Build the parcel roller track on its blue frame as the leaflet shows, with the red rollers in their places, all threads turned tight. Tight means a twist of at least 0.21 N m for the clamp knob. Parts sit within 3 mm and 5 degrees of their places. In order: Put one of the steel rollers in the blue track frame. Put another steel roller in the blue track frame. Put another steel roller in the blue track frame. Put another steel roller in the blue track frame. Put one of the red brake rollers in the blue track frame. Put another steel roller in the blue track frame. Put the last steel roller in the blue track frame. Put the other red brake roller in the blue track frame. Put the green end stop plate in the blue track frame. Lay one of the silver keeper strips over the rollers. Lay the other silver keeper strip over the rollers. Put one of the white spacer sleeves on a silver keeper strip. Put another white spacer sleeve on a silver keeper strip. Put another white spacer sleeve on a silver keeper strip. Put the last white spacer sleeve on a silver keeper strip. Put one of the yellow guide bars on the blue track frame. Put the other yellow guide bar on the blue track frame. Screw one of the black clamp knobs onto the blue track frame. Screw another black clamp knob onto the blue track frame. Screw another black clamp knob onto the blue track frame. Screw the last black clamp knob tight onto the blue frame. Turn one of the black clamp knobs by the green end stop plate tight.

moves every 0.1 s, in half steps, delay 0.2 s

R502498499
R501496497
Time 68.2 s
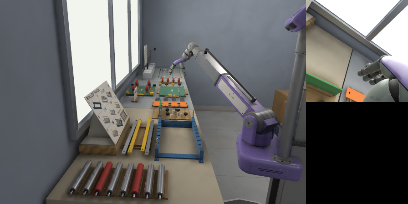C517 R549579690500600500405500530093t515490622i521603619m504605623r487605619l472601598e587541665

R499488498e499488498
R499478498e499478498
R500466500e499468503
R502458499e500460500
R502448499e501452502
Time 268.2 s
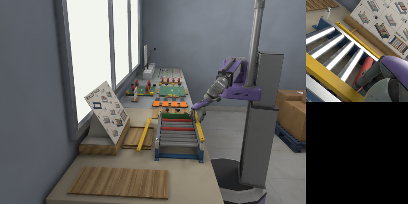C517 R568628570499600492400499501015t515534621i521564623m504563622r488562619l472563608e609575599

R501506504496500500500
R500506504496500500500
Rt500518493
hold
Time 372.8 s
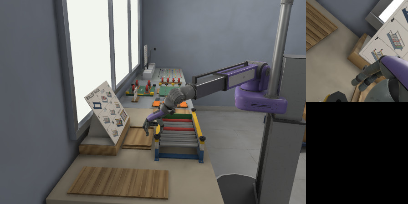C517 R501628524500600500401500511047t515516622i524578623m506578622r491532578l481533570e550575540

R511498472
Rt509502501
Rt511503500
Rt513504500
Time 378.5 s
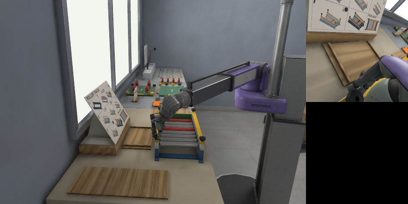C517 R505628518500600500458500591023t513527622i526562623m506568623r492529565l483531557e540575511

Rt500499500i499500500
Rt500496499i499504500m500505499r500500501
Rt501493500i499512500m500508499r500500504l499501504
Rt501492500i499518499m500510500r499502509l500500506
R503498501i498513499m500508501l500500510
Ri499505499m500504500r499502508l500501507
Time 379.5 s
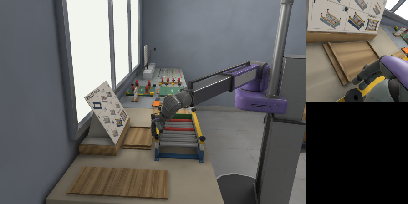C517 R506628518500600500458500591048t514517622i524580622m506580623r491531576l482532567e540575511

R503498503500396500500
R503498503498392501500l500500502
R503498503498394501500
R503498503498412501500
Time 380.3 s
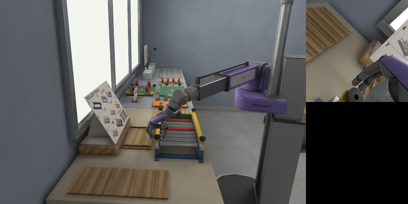C517 R506629518501600501400501496047t515517622i524578622m506579623r491532578l482532570e554575538

Rt500503500m500495500
Rt500503500i500497500m500496500
Rt500503500i500497500m500496500
Rt500504500m500496500
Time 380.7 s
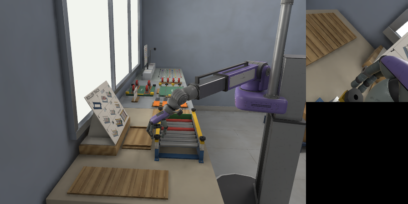C517 R506628518500600500401500489038t515520622i524573622m506573623r491532578l482532570e554575540

Rt500504500i500498500m500496500
Rt500504500i500498500m500496500
Rt500504500m500495500
Rt500504500i500498500m500501500
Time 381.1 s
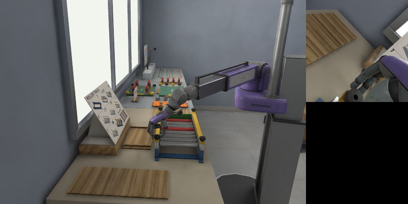C517 R506628518500600500401500489029t515524622i523570622m506568623r491532578l482532570e554575540

Rt500499500m500501500
Ri500498501
Rt501508498i500499500m500495499
Rt502518495i499494499m500490497r500499496l501500497
Rt502519495i499493498m500490497l502499496
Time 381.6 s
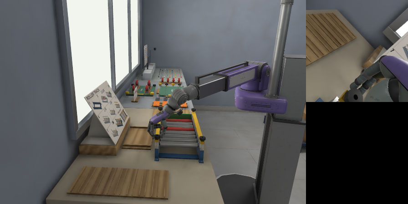C517 R506628518500600500401500489028t515525622i524568623m506568623r491532578l482532570e554575540

Rt502520493i499492497m499489496r500499496
Rt502521492i499491497r500499496l501499496
Rt503523492i499489497m499487495r500499496l501499496
Rr500499496l501499496
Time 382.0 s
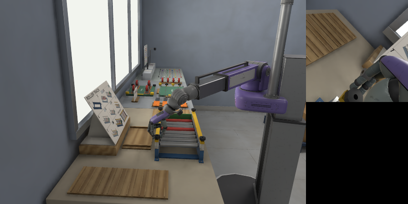C517 R506628518500600500401500489024t515528622i524567623m506566623r491531575l483531566e554575541

Rm500486495r500499496l501500496
R501498502500512500500t503524491r500499496l501500497
R501498502500546500500t503525490r500499496l500500497
R500498500500572500500t504526489i498488497m499485494r500499496
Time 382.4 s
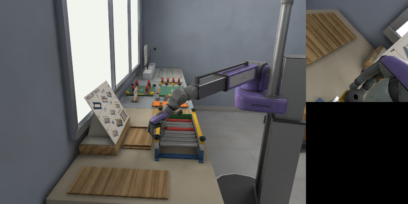C517 R506628518500600500401500489023t515529622i524567622m506566623r492529571l484530561e554575540

R500498500501568502500t506529488i498487497m499483493r500500496l500501498
R501498504503548501500t511529488m499481492r500500496
R502498506502524499500t514530487
Rt515530487i497490497r500500497
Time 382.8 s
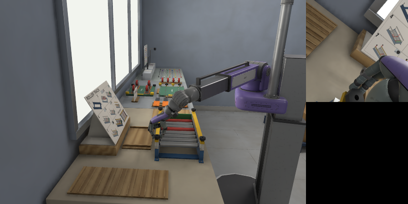C517 R506629518500600499403500526022t508529621i524565622m507567623r492528567l483530558e553575531

R502498506500502500500t516530487m497480491
hold
hold
R502498506500506500500t515530486
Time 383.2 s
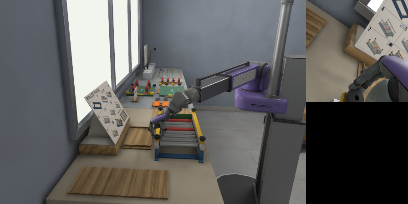C517 R506628518500600500406500535022t510529621i525564622m508568624r492529565l483531556e553575528

R502498506500514500500
R502498506500518500500
R502498506502520499500t514530486m497478490
R502498506502514499500
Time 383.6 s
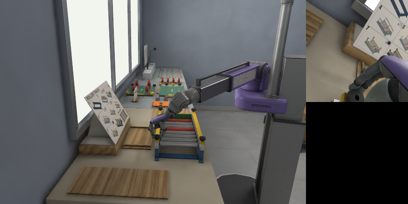C517 R506629518500600500408500540022t512529621i525564622m508568624r492529565l483531556e553575527

R503498507499508498500t513527488m498480491
R503496507499502498500t506513496i499496499m499491497r500500499
R503496507500496500500t499500500i500501500m501500500r500500501l500500501
Rt499500500m500501500r499500500l500500499
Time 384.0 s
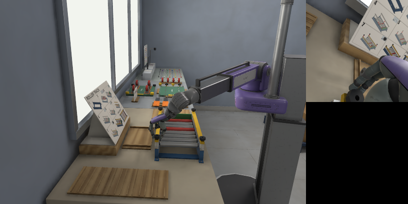C517 R506628518500600500411500546022t513529621i525564622m508568623r492529565l483531556e552575525

R502498506500498500500t499500500i500501500m500501500r500500499l500500499
Rt499500499m500501500r500500499l501500500
Rt499499499i500501500m500502500l500500501
Rt500495499i500506500m500505499r500500502l500500502
Rt501491499i500513500m499507499r500501505l500500505
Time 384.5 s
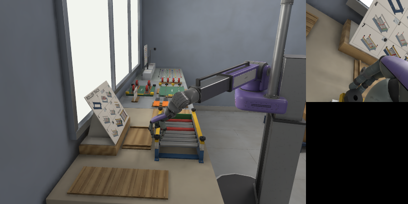C517 R506628518500600500410500544027t513526622i525566622m508569624r492529565l483531556e552575526

Rt502492500i498512500r500501505l500500509
Rt502496501i499506501m499503500l500499508
Ri499500501m499501500r500501503l499501508
R503492501i500498500m499500500r499501503
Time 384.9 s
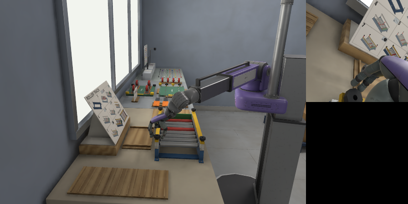C517 R506628518500600500410500544043t513519621i525578622m508576623r492529569l483531561e552575526

R503476503t500501500i500498500r499501503l500502505
R507464514t500499500i499500500m500501500r499501503l501501502
R524464540500496500500i500501500r500501503l501501502
R538472567500492500500m500501500l501501502
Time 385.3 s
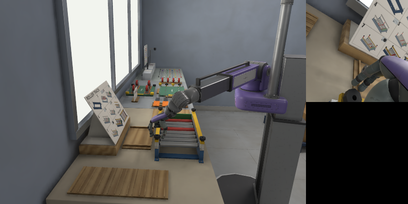C517 R506627518500600500410500544044t515518622i524577623m506577623r491531574l481531568e552574526

R548486582500490500500r500500502
R545498581500492500500
R536502563500494500500
R522500541
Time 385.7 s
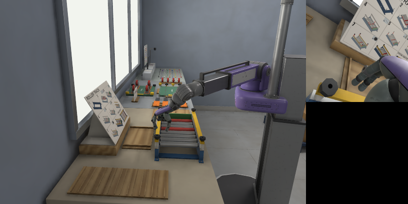C517 R513621529500600500408500540046t515517622i524578623m506578623r491532578l482532570e559569538

R510500520
hold
hold
hold
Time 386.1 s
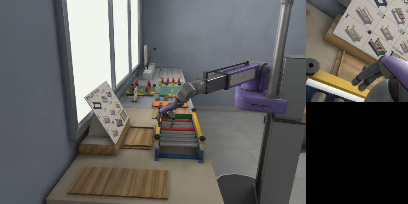C517 R518622539500600500407500537046t515517622i524578623m506578623r491531578l482532570e565570547

B500499500
B498493500
B495482500
B492471500
B490461499
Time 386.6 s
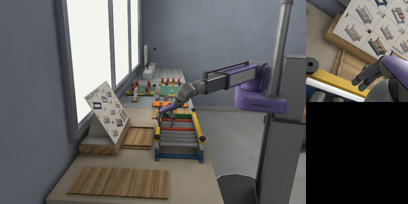C517 R518622539500600500407500538046t515517622i524578623m506578623r491531578l482532570e566570548

R503496501500498500500 B488452499
B485444500
B484439500
B483435499
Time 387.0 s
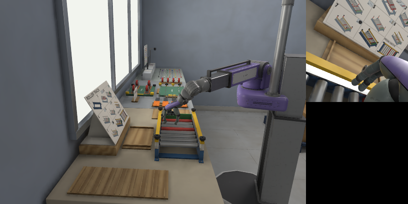C517 R527622553500600500407500537046t515517622i524578623m506578623r491531578l482532570e575570562

B483436499
B483437499
B484439499
B486445500
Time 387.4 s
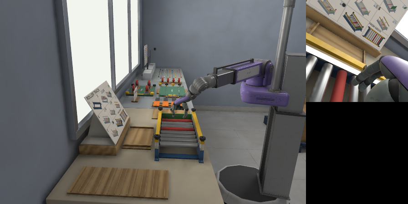C517 R543622577500600500407500537046t515517622i524578623m506578623r491531578l482532570e590570585

B488453500
B490462500
B493471500
B496482500
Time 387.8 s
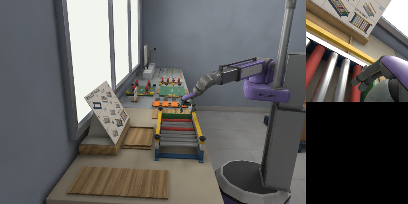C517 R556622597500600500407500537046t515517622i524578623m506578623r491531578l482532570e603570605

hold
hold
hold
hold
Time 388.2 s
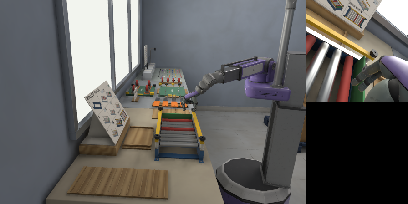C517 R561622605500600500407500537046t515517622i524578623m506578623r491531578l482532570e608570613

hold
R511494517500498500500
R519490533500496500500
R532482558500494500500
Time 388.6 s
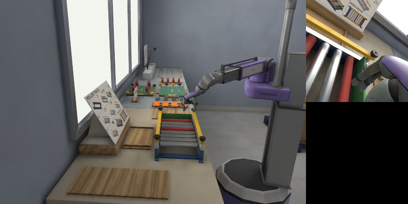C517 R561622604500600500407500537046t515517622i524578623m506578623r491531578l482532570e608570613

R543478576498492501500
R549478584498492501500
R546482577500492500500
R530500553
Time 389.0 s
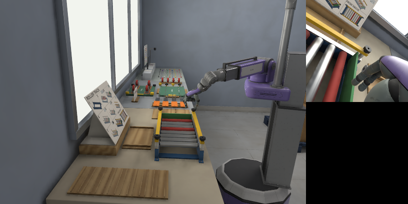C517 R566619614500600500406500533046t515517622i524578623m506578623r491531578l482532570e615567623

R514516525
R503518507
hold
hold
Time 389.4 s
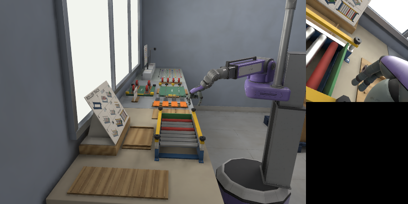C517 R573619625500600500405500530046t515517622i524578623m506578623r491531578l482532570e622567634

hold
hold
R501516502
R501534504
R501542504
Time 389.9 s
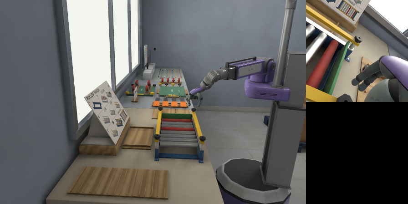C517 R573620625500600500405500530046t515517622i524578623m506578623r491531578l482532570e622568634

R501536502
R501520502
hold
hold
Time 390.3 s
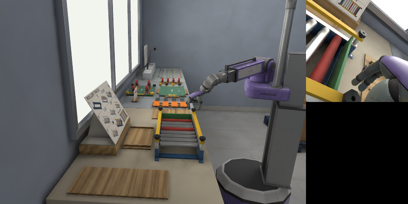C517 R573627626500600500405500530046t515517622i524578623m506578623r491531578l482532570e622574634

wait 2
Rt500504500i500496500m500496500
R500498500t500505500i500495500m500495500
Ri500495500m500495500
Rt500504500i500495500m500495500
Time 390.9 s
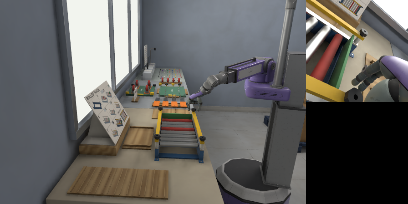C517 R573628626500600500405500530045t515517622i524578623m506577623r491531578l482532570e622575634

R501498502t500504500i500495500m500495500
Rt500504500i500495500m500495500
Rt500504500i500495500m500495500
Rt500505500i500495500m500495500
